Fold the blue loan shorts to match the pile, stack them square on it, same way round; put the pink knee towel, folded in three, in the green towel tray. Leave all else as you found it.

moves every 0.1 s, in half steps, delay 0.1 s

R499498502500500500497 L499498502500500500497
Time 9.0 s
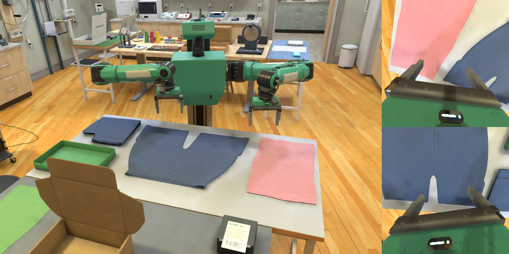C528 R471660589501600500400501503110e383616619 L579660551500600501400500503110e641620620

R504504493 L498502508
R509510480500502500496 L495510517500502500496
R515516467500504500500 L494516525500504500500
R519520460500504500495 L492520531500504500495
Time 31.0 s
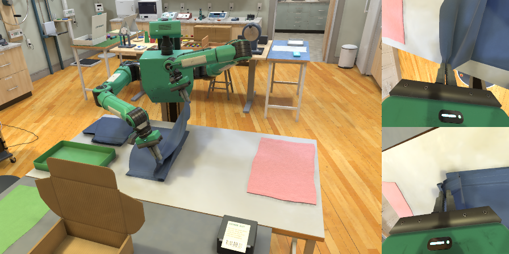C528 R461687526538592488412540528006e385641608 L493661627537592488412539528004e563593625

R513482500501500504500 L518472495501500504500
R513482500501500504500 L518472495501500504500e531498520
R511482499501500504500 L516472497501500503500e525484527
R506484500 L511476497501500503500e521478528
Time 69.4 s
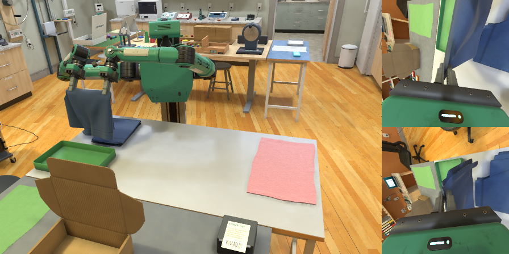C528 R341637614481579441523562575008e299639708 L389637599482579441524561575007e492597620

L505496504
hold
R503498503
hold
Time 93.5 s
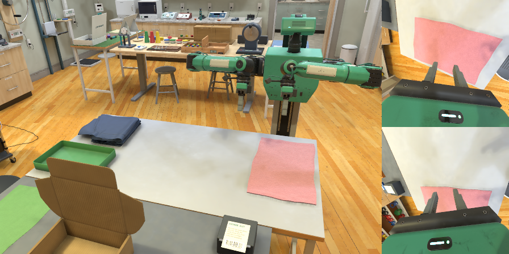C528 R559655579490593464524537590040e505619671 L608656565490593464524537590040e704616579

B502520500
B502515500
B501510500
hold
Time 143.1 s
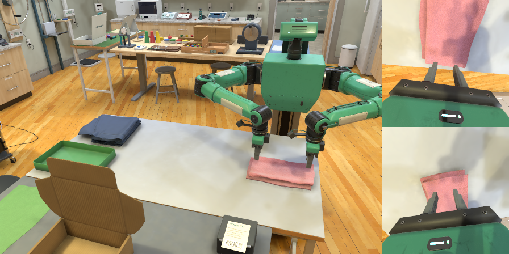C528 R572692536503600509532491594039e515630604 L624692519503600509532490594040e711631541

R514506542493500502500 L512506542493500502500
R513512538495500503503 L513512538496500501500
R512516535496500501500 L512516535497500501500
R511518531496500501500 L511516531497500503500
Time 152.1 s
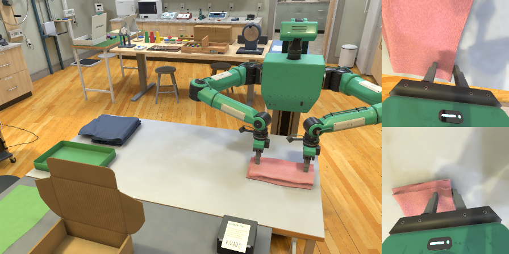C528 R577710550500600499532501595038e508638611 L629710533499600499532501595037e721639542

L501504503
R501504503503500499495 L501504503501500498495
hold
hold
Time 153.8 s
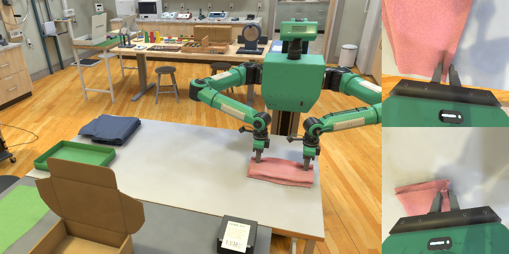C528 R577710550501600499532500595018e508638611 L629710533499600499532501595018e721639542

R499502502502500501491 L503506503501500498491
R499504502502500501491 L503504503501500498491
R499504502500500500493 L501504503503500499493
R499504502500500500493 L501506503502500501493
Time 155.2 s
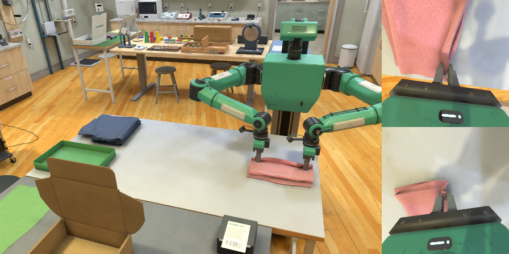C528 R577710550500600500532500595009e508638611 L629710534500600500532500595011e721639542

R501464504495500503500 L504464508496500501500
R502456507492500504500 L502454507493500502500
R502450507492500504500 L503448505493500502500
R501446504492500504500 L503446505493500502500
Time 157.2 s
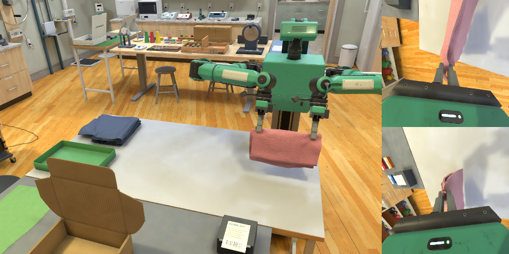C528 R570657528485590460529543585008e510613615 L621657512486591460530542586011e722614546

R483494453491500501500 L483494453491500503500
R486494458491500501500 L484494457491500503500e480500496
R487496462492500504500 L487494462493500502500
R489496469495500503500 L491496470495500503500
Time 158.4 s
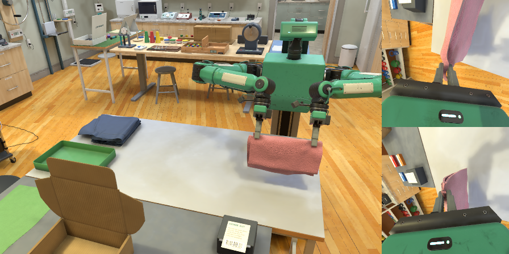C528 R565656514483587453528550582008e513615610 L616657498484587453529550582011e717615545

hold
hold
hold
hold
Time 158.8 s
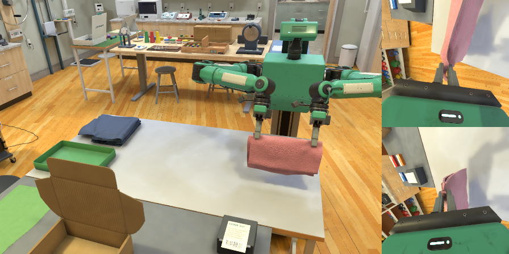C528 R565656514483587453528550582008e513615610 L616657498484587453529550582011e717615545

hold
hold
hold
hold
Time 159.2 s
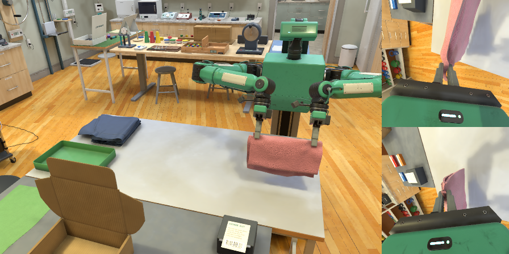C528 R565656514483587453528550582008e513615610 L616657498484587453529550582011e717615545

hold
hold
hold
hold
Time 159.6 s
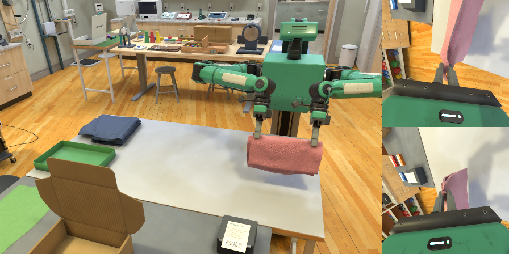C528 R565656514483587453528550582008e513615610 L616657498484587453529550582011e717615545

hold
hold
hold
hold
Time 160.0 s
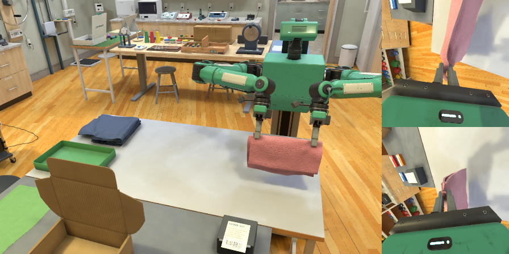C528 R565656514483587453528550582008e513615610 L616657498484587453529550582011e717615545

hold
hold
B500497500
B500492500
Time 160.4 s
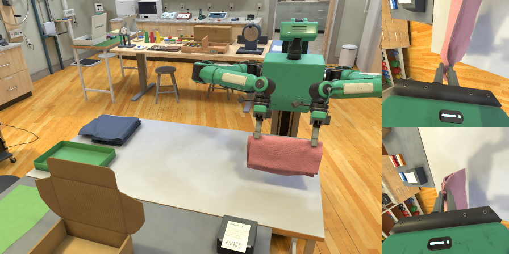C528 R565656514483587453528550582008e513615610 L616657498484587453529550582011e717615545

B501487500
B501482500
B501477500
B500473500
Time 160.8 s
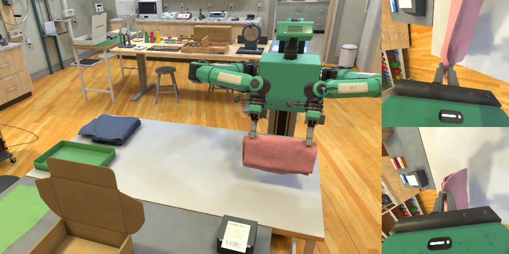C528 R559656515483587453528550582008e508615612 L610657499484587453528550582011e712615546

B501469500
L499496504 B501464500
B501460500
B501456500
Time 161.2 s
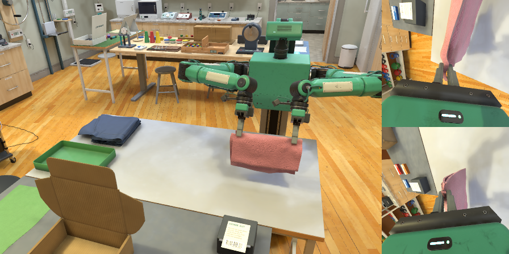C528 R545656520483587453528550582008e495615615 L597656503484587453528550582011e698615550

B502452500
B502448500
B502445500
B502442500
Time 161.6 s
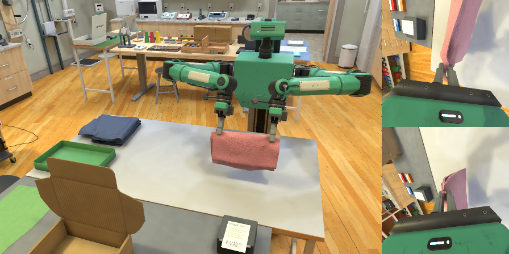C528 R524656525483587453528550582008e475615621 L575657509484587453528550582011e678615556

B502439500
B502436500
B502433500
B502431500
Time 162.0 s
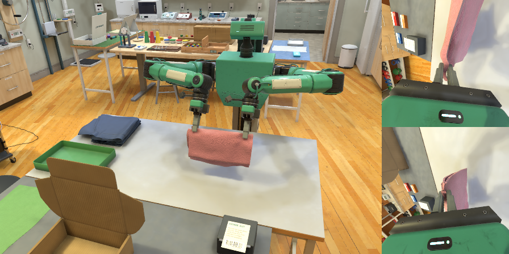C528 R498656533483587453528550582008e449615628 L549656517484587453528550582011e653615563

B502430500
B502429500
B502428500
B502427500
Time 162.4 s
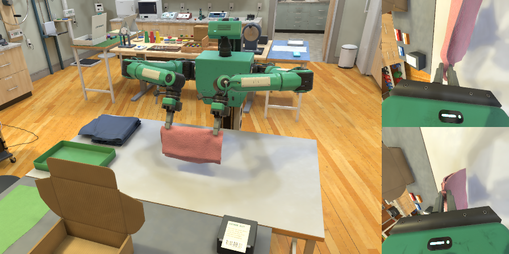C528 R468656542483587453528550582008e420615637 L519656525484587453528550582011e623615572

B502426500
B502425500
B502426500
B503427500
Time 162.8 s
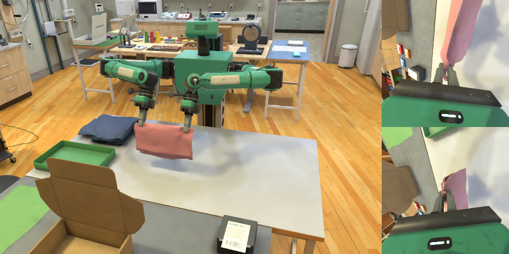C528 R436656551483587453528550582008e388615646 L488656534484587453528550582011e592615581

B503427500
B502428500
B502430500
B502432500
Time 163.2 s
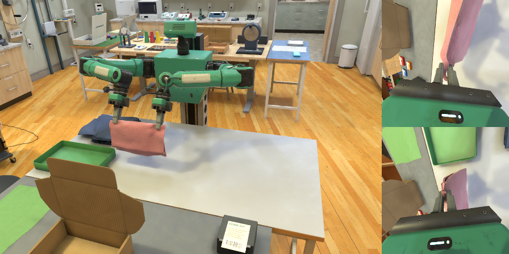C528 R405657559483587453528550582008e357615655 L457657543484587453529550582011e561615589

B502434500
B502436500
B502438500
B502441500
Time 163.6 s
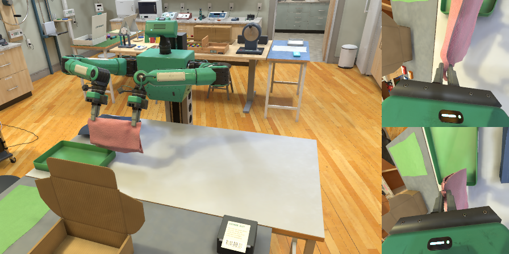C528 R377656567483587453528550582008e329615663 L429656551484587453529550582011e532615597

B501445500
B501448500
B502452500
B502456500
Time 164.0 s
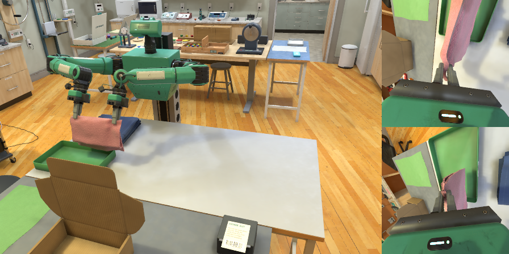C528 R354656574483587453528550582008e305615670 L406656558484587453528550582011e509615604

B501460500
B501463500
B501468500
B501473500
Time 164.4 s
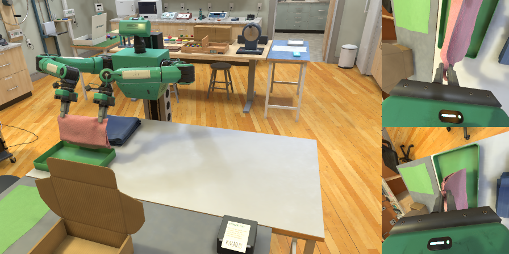C528 R338656579483587453528550582008e288615674 L389656562484587453529550582011e491615609

B500478500
B500482500
B501487500
B501491500
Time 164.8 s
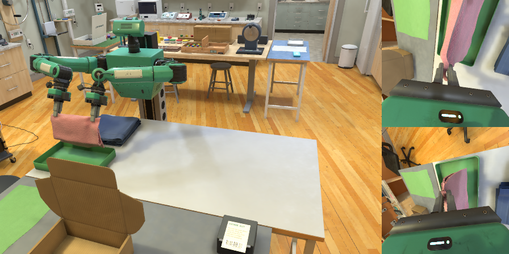C528 R329656581484587453528550582008e278615677 L380656565484587453529550582011e481615612

hold
hold
hold
hold
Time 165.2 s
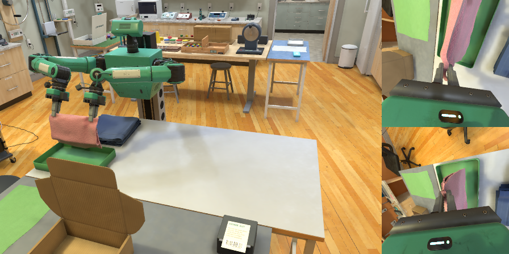C528 R327656581483587453528550582008e276615678 L379656565484587453529550582011e479615612

hold
hold
hold
hold
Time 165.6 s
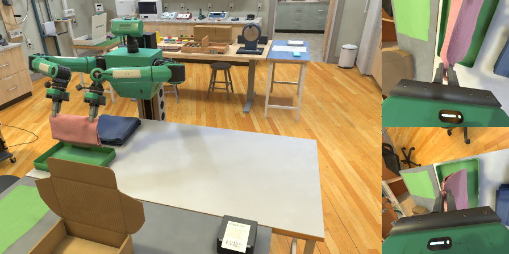C528 R327656581483587453528550582008e276615678 L379656565484587453529550582011e479615612

hold
hold
hold
hold
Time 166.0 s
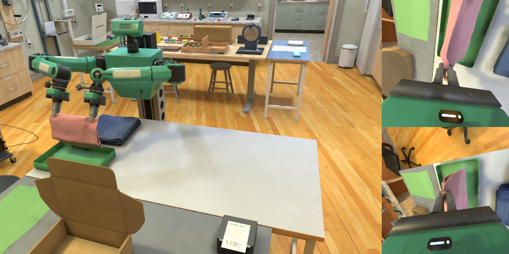C528 R327656581483587453528550582008e276615678 L379656565484587453528550582011e479615612

hold
hold
hold
hold
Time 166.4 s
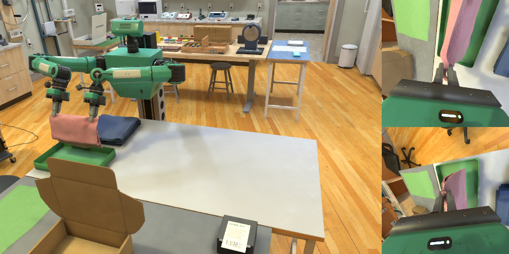C528 R327656581483587453528550582008e276615678 L379656565484587453528550582011e479615612

hold
hold
hold
hold
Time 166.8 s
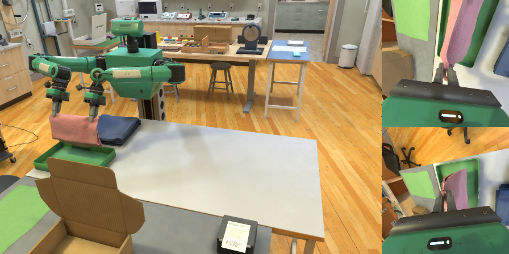C528 R327656581483587453528550582008e276615678 L379656565484587453528550582011e479615612

hold
hold
hold
hold
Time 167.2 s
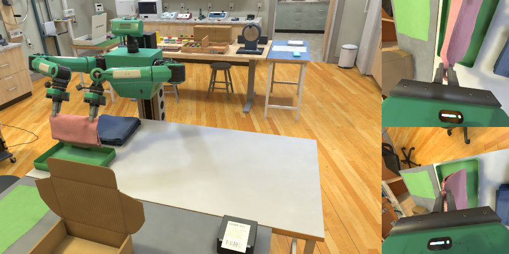C528 R327656581483587453528550582008e276615678 L379656565484587453528550582011e479615612

hold
R499498491 L497498491
R493498481497500501500 L494498479497500501500
R491498474496500501500 L491498474496500501500
R492498472496498501500 L492498472
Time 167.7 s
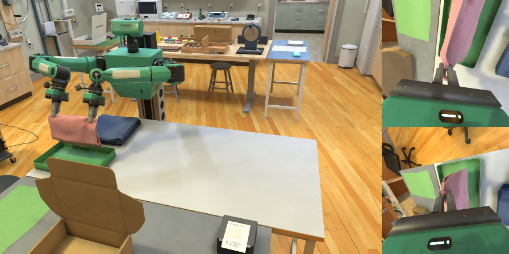C528 R327656579483586453528550582008e276615677 L378656563484587453528550582011e478616612

R490496472 L490496472496498501500
R489496469496500501500 L491496470495498503500
R489498467496500501500 L489496467495500503500
R490498465495500503500 L490496465496500501500
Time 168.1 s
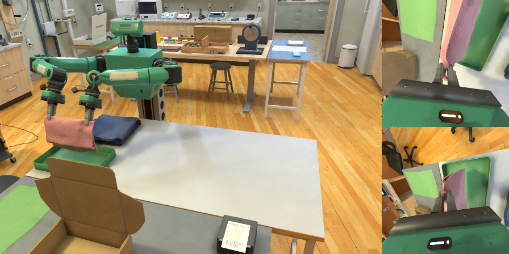C528 R324656572483585450528552581008e278616675 L376656556483585450527552581011e474617611

R488496465495500503500 L488498465496500501500
R488496465496498501500 L488498465496500501500e471502497
R489496463496498501500 L489496463496498501500
R487498460494500500500 L487494460495498503500
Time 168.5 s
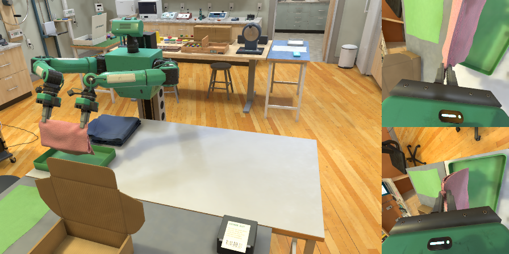C528 R322656564483584448527555579008e281617672 L373657548483584448527555579007e470617611

R485498460493500502500 L488498458493500502500
R486498458495500503500 L488498458493500502500
R485498455495500503500 L485500455493500502500
R485502453493500502500 L485502453
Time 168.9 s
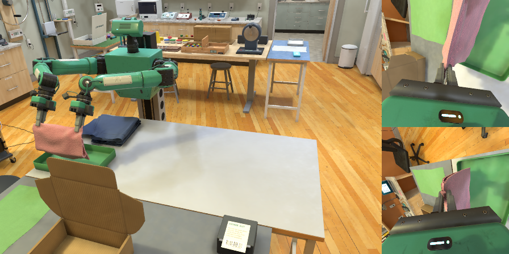C528 R319656554482582445526558578008e286619668 L370656538482582445526558577007e464619610

R485506453493500502500 L485506453493500502500
R485510455493500502500 L487508456493500502500
R489510463493500502500 L489510463493500502500e464510501
R492514472493500502500 L489514474493500502500e472510502
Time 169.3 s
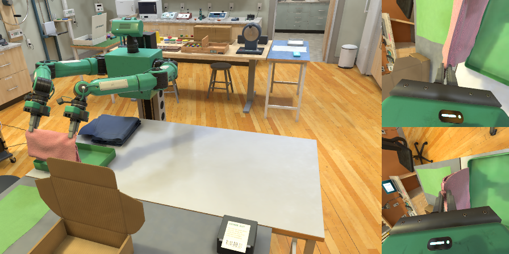C528 R315658544481579442525561575008e292622663 L367658527481579442525561575007e456622610

R493528483 L495526482
R497540489 L497540489497500501500
R497542495497500501500 L498542493497500501500
R501538504 L501538503
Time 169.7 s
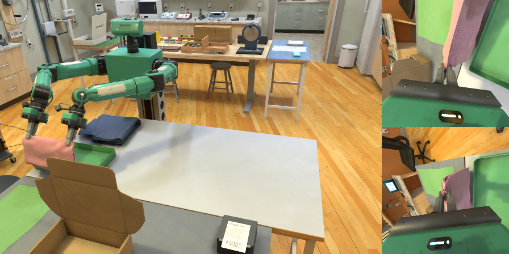C528 R313664539481577440525563573008e294626661 L365664522481577440525563573007e452625610

R506530521 L506530521497500501500
R511522533 L512524535
R514520542 L514520542
R515520545 L515520545
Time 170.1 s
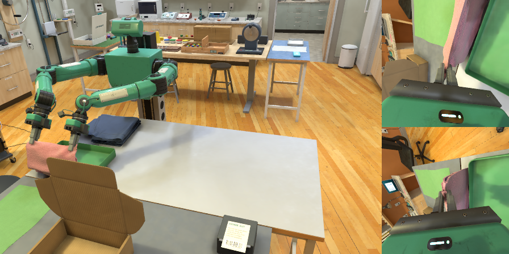C528 R314672542480577439524564573008e290629662 L366672525480577439524564573007e457629609

R512522542 L514520542
R513520540 L513520538e521504498
R511520537 L512520535e517504499
R511518533e488504511 L511518533e513506498
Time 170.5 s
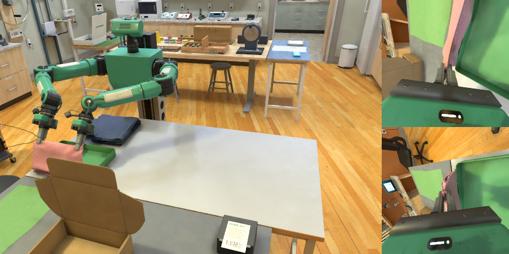C528 R317677550480577439524564573008e284629667 L369677534480576439524564573007e464629608

R509518530e491504508 L511518531503500499500e511504499
R509516530503500499500 L509516530e511508499
R509516530 L510516528e511510499
R509514526 L509516526
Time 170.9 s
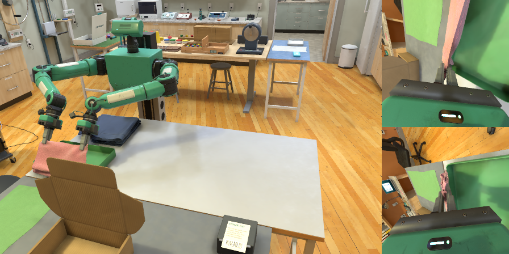C528 R319681557481577440524564573008e281630669 L371681541481577439525564573007e468630609

R509514524 L509512526502500501500
R507510523 L507510523
R503506516 L506506514
hold
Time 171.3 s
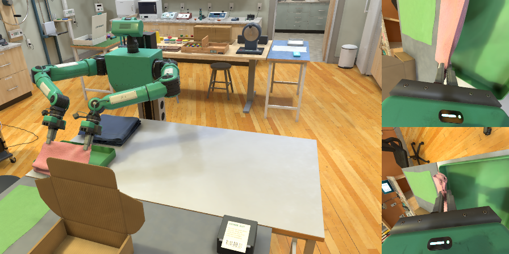C528 R321685562481578440525563574008e278631671 L372685546481578440524563574007e472631609

hold
hold
hold
R501496503500500500500
hold
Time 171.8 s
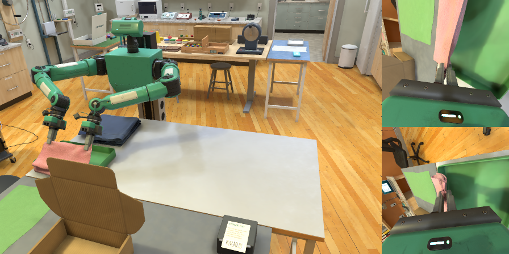C528 R321685562481578440525563574008e278631671 L373685546481578440524563574007e472631609

hold
R503502509 L503502509
R505508516 L505506518
R507512523 L507510523
